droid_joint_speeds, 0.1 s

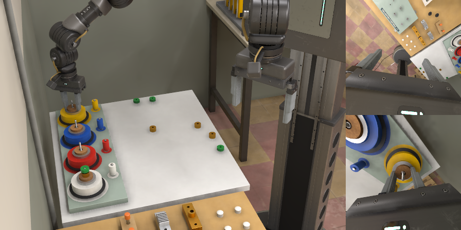R joints 71 65 -113 51 -52 17 -116, 412 -705 76, 0 0 -100, 35 -94 0, 38. L joints 126 6 -126 73 -71 43 152, 603 142 468, 0 0 -100, 0 -100 0, 110. Torso joints 934. Base. Camera 1431 542 1041, -66 -51 -54, -60 80 -3

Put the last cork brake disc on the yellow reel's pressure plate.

[0.00, 0.00, 0.00, 0.00, 0.00, 0.00, 0.00, 0.53, 0.00, 0.00, 0.00, 0.00, 0.00, 0.00, 0.00, 0.00, 0.000, 0.000, 0.000, 0.00]
